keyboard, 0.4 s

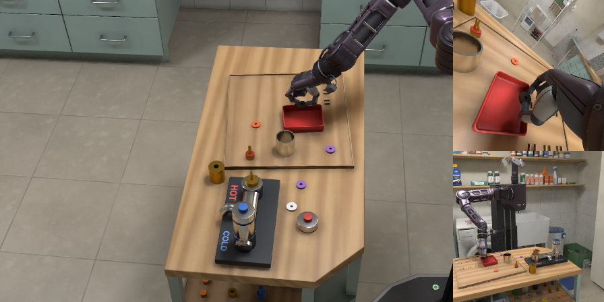R 136 1264 1400, 0 100 0, -94 0 34, 11, tips 14 22 91, 15 54 92, 5 38 53, -8 35 48, -18 34 43. Base. Camera 1319, -4 72 70, 100 6 0

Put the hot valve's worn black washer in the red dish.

> d2 f2 w4 x11
